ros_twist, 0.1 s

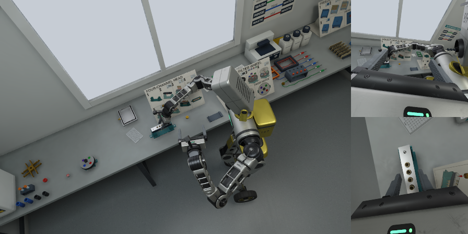R 561 -257 91, 47 13 -87, 27 -96 0, 44. L 346 97 559, -5 -97 -25, -100 5 3, 110. Base. Camera 352 710 1629, 5 -55 -83, -98 13 -15

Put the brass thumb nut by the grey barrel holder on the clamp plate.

right_twist: {linear: {x: -0.002, y: -0.004, z: 0.090}, angular: {x: 0.00, y: 0.00, z: 0.00}}
right_gripper: {position: 0.044}
left_twist: {linear: {x: 0.000, y: 0.000, z: 0.000}, angular: {x: 0.00, y: 0.00, z: 0.00}}
left_gripper: {position: 0.110}
cmd_vel: {linear: {x: 0.000, y: 0.000}, angular: {z: 0.00}}
